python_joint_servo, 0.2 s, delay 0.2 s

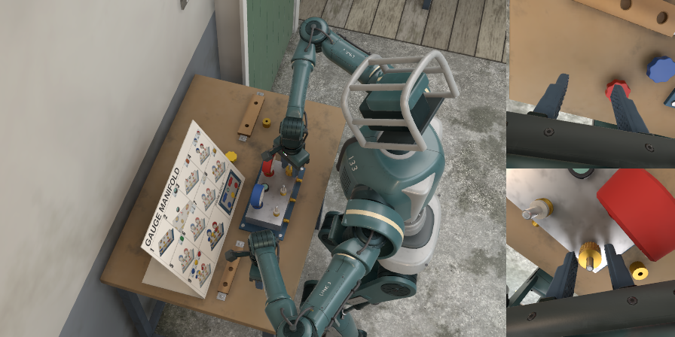R joints 96 29 -109 126 -95 74 -143, 313 -74 72, -1 1 -100, 86 -51 -1, 36. L joints 105 77 -123 137 -102 75 -114, 295 285 62, 0 0 -100, 8 -100 0, 56. Torso joints 388. Base. Camera 80 984 1784, 17 -51 -85, -95 -30 -1
right.servo_j([1.671, 0.508, -1.899, 2.201, -1.659, 1.288, -2.489])
right.gripper.move(0.036)
left.servo_j([1.826, 1.339, -2.155, 2.391, -1.784, 1.300, -1.997])
left.gripper.move(0.056)
torso.move(0.388)
base.move(0.000, 0.000, 0.000)

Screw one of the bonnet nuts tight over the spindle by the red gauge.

right.servo_j([1.675, 0.505, -1.904, 2.202, -1.661, 1.285, -2.885])
